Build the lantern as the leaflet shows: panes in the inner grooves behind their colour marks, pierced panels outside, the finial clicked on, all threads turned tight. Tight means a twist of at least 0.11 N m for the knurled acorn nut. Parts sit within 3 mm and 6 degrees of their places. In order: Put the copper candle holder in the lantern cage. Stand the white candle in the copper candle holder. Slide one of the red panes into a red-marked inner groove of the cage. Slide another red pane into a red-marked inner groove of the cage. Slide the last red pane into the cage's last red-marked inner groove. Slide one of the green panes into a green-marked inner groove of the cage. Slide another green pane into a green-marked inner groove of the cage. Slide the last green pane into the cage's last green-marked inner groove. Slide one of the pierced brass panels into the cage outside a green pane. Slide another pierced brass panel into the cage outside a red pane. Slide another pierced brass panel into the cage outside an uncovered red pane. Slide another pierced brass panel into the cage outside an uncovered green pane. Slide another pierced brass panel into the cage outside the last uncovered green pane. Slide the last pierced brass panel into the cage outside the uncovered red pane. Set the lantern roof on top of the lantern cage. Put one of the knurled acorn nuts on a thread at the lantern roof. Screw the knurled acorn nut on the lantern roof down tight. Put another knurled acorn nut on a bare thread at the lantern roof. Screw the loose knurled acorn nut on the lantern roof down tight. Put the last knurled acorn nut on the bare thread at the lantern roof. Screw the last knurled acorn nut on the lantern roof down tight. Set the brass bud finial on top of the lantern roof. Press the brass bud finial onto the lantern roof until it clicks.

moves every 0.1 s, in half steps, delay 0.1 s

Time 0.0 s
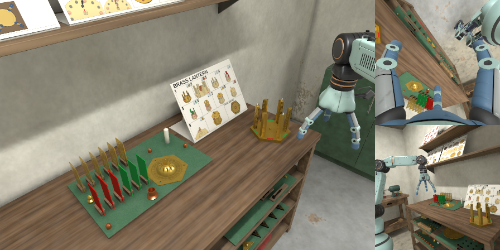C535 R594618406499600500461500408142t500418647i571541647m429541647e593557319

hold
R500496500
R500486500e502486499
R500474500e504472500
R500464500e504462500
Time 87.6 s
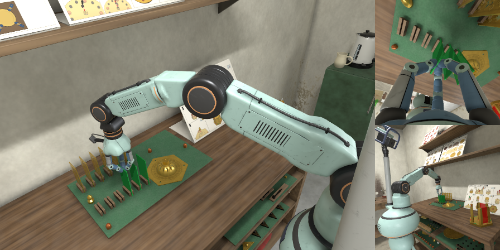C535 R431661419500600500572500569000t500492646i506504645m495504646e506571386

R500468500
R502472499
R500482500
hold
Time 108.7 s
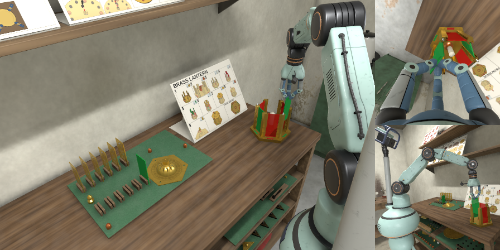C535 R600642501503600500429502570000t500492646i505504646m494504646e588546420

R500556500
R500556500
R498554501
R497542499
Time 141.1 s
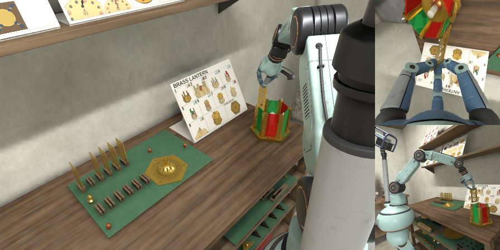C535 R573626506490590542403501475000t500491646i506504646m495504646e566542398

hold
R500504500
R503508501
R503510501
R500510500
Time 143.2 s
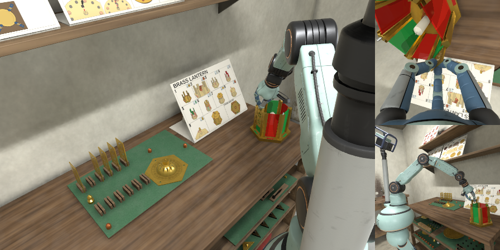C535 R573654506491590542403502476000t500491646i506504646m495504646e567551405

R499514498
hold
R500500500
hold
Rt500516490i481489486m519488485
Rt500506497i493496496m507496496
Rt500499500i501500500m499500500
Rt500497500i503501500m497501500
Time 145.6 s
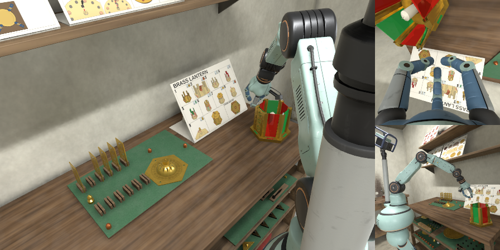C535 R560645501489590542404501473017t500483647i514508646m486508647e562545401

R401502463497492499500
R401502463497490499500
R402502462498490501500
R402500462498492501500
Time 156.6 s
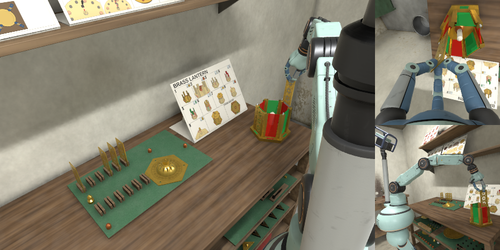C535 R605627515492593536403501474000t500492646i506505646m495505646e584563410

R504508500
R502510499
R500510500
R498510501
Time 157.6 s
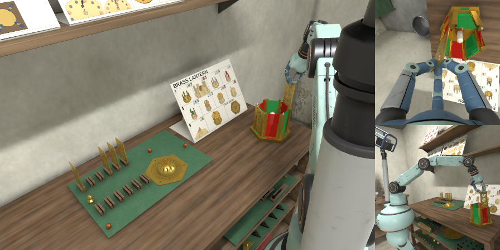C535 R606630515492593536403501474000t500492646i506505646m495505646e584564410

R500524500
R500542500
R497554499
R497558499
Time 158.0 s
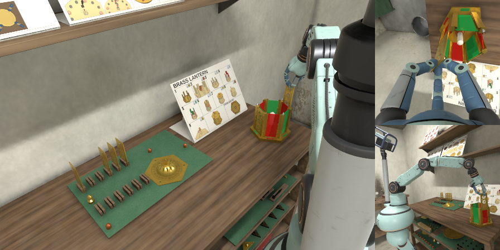C535 R606635515492593536403501474000t500492646i506505646m495505646e584565411

R497560499
R500560500
R500558500
R498544501
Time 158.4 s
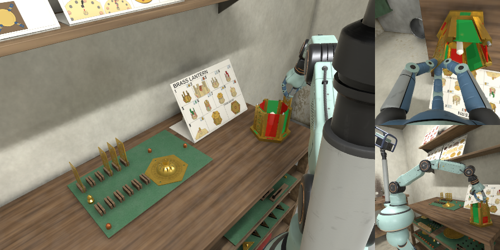C535 R605648515492593536403501474000t500492646i506505646m495505646e584568412

R499530498499500498500
R499514498
hold
hold
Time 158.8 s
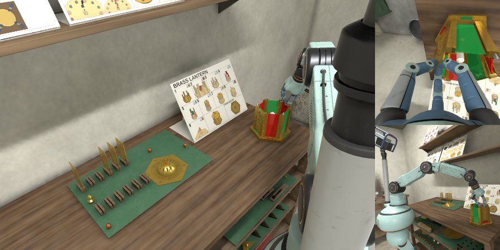C535 R605655515492593535403502474000t500492646i506505646m495505646e584571414

Rt500516491i481488486m519488486
Rt500506497i493496496m507496496
Rt500499500i501500500m499500500
Rt500497500i503502500m497501500
Rt500496499i504502499m496502499
Rt500495499i505502500m494502500
Rt500495499
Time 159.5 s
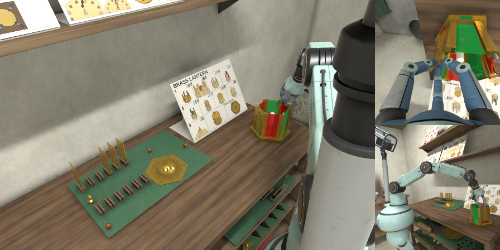C535 R605655515492593535403502474005t500488647i508506646m492506646e584571414

Rt500498500i503501501
hold
Rm499500500
R500498500i501500500
R500488500
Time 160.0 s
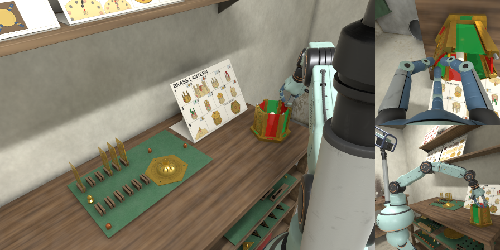C535 R605655515492593535403502474014t500484646i512508647m487508647e584571414

R500474500
R498458501
R492450497t500499500i502501500m498501500
R471462489
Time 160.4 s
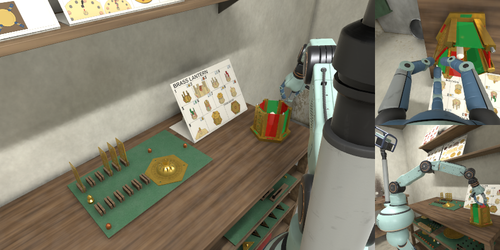C535 R605648515493593535403502474014t500484646i513508647m487508647e584567412

R448478481500496500500t500499500
R423492475500494500500
R407498467498494501500
R397500465498492501500
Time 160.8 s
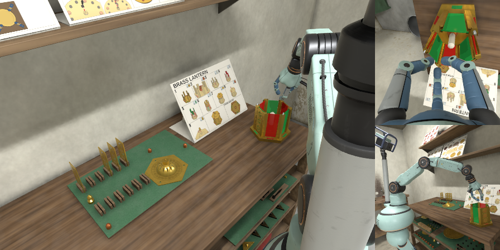C535 R595644511492593536404502472018t500483646i515509647m485508647e578559409

R397502465498492501500
R400504466498492501500
R401502465498492501500
R400502466498492501500
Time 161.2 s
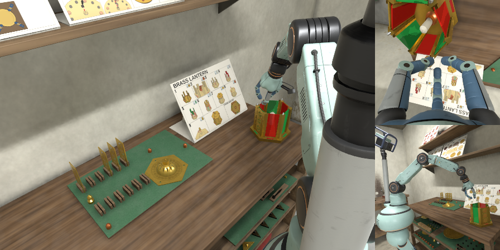C535 R572644504490593534406502467018t500483646i515509647m485509647e567549404

R400502466500492500500
R400502466500492500500
R400502466498492501500
R400502466498492501500
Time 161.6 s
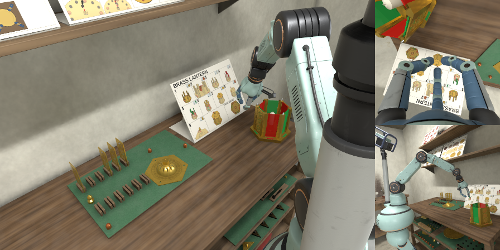C535 R550645496488593534408502462018t500483646i515509647m485509647e557543399

R400502466498492501500
R400502466498492501500
R398502466498494501500
R399502464500494500500
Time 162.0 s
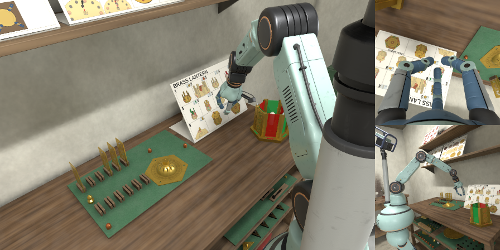C535 R528645488486594532410501456018t500483646i515509647m485509647e547540395

R400502466501492502500
R400502466499492503500
R400502466498492501500
R400502466500492500500
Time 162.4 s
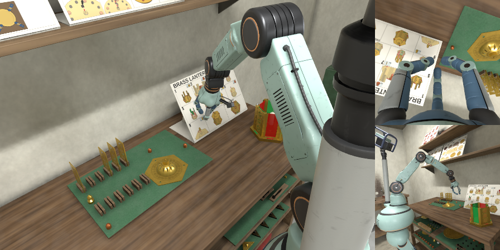C535 R505646480484594531412501452018t500483646i515509647m485509647e538539391

R400502466501492502500
R400502466499492503500
R398504466498492501500
R400504466500492500500
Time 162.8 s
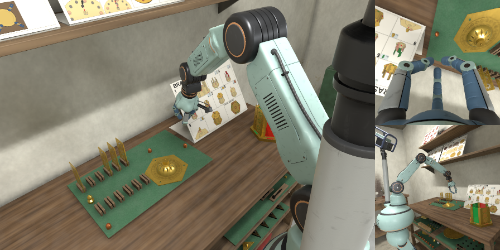C535 R483646472482594530415501447018t500483646i515509647m485509647e528541388

R400502466501492502500
R400502466501492502500
R398502466501492502500
R398502466501492502500
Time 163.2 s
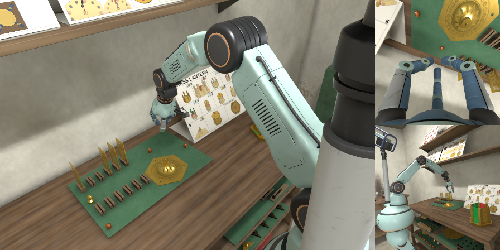C535 R461647465480594529418501442018t500483646i515509647m485509647e518545386

R400502466499494503500
R400502467499494503500
R400502466501492502500
R400502466501492502500
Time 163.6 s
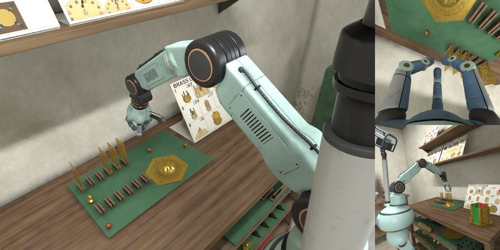C535 R438647457478594528421500438018t500483646i515509647m485509647e508552384

R400502467501492502500
R400504467501492502500
R406506469501494502500
R425520474501494502500
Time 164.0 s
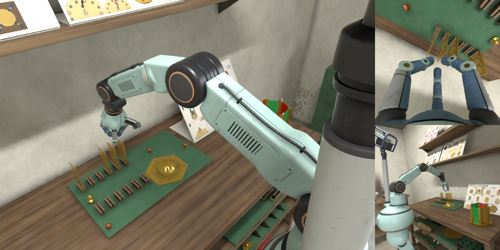C535 R414648448476593526426500433018t500483646i515509647m485509647e494567381

R446532482
R470534491
R490528498
R497516499
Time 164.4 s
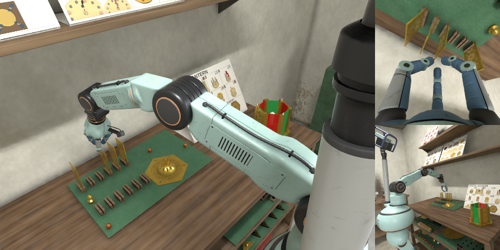C535 R404654445475593526427500432018t500483646i515509647m485509647e489575381

R500506500500498500500
hold
hold
R502506499
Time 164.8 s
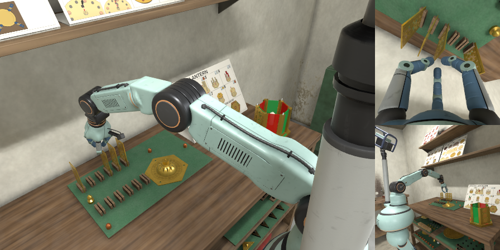C535 R403656445475593526428500431018t500483646i515509647m485509647e489576381

R503514501
R503522501
R503524501t500504500i496497500m504498500
R500520500
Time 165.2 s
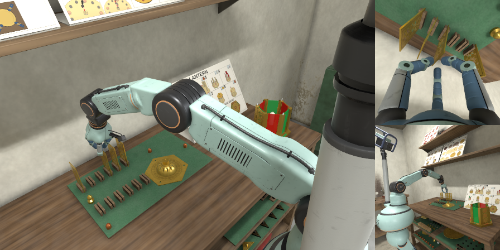C535 R404659445475593526428500431018t500483646i515509647m485509647e489577381

R500516500t500505500i495497500m504497500
R500510500t500505500i495498500m505497500
Rt500504500i495498500m505497500
Rt500499500i495497500m505497500
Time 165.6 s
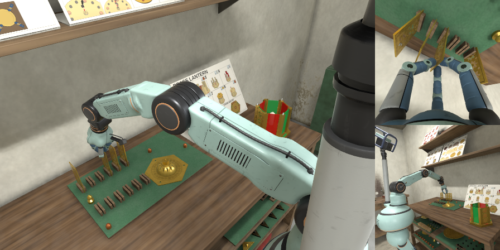C535 R404662445475593526428500431007t500489647i510506647m489506647e488578381

Ri500499499m505497499
Rt500506497i494496496m506496496
Rt500516493i484491489m514491490
Rt500522488i476486482m522487482
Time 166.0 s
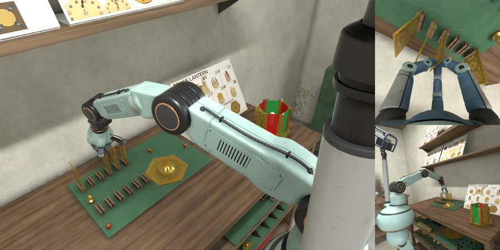C535 R404662445475593526428500431002t500488647i508504647m494504647e488578381

R500496500t500521487i475485480m523485480
R500486500m524485479
R500474500m524485480
R500470500
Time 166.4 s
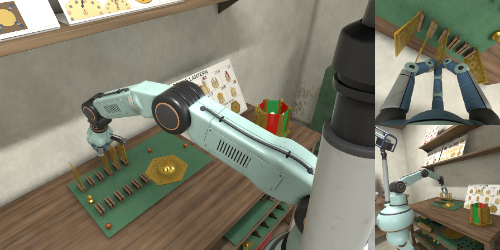C535 R404661445475593526428500431000t500492646i505504646m495504646e489578381

R500470500
R500482500
R500494500
hold
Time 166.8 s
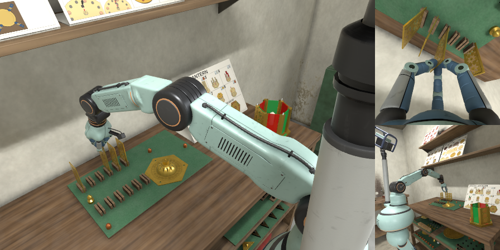C535 R404655445475593526428500431000t500492646i505504646m495504646e489575381

hold
R508496494497504499500
R520488485496508500500
R537474470494518501500
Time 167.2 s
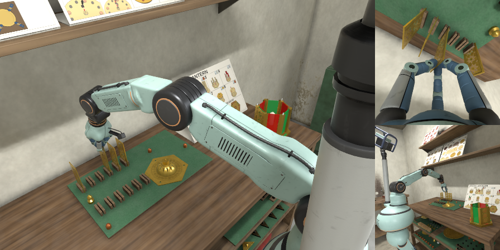C535 R405655445476594526427499432000t500492646i505504646m495504646e489574381

R556464458489526500500
R573458453487534499500
R585456456487540499500
R596456469484542498500
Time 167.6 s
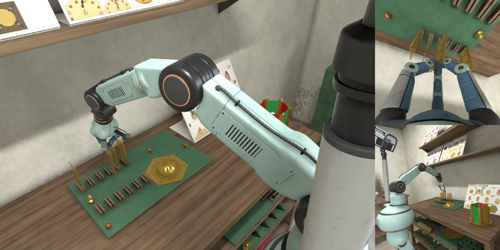C535 R416648437479595523416495446000t500492646i505504646m495504646e496557376

R600462484484544498500
R603472505486544498500
R605478519488544497500
R604482533488542497500
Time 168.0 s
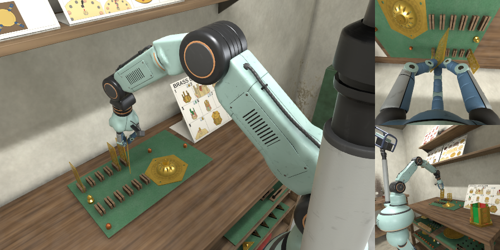C535 R438640433486597519403491477000t500492646i505504646m495504646e508542373

R602486543489542496500
R601488545490540493500
R601488545491540495500
R600488543491540495500
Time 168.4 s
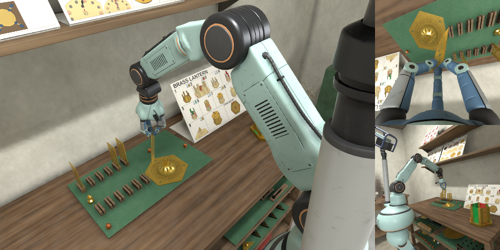C535 R460637441494599515401492509000t500492646i505504646m495504646e518537375

R598488544493540494500
R598488544495540493500
R600488543495540493500
R600488543495540493500
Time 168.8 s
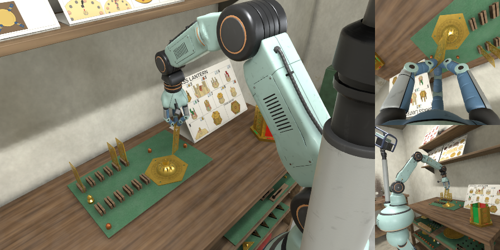C535 R482634451500599510408497539000t500492646i505504646m495504646e526535379

R601488545497540493500
R601490545499540492500
R598490544499540492500
R598488544498540490500
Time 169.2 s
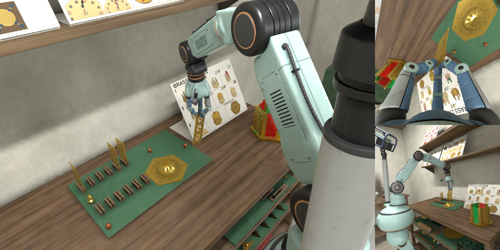C535 R505632461507600506424502565000t500492646i505504646m495504646e534535384

R598488544499540492500
R598490544500540491500
R601488545501540488500
R600488543501540488500
